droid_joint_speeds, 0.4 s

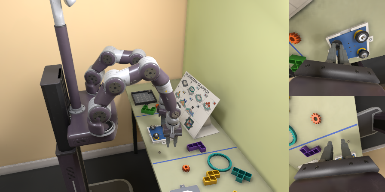R joints 4 30 28 101 0 20 -84, 418 -212 121, -1 0 -100, -99 17 1, 28. L joints -19 39 42 70 0 29 168, 458 54 64, -1 1 -100, -52 -86 0, 12. Torso joints 775. Base. Camera 67 -1142 1040, 18 83 -52, 97 -23 -2

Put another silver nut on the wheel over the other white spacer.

[0.00, 0.00, 0.00, 0.00, 0.00, 0.00, 0.00, 0.70, 0.01, 0.02, 0.00, -0.02, 0.00, -0.01, -0.01, 1.00, 0.000, 0.000, 0.000, 0.000]
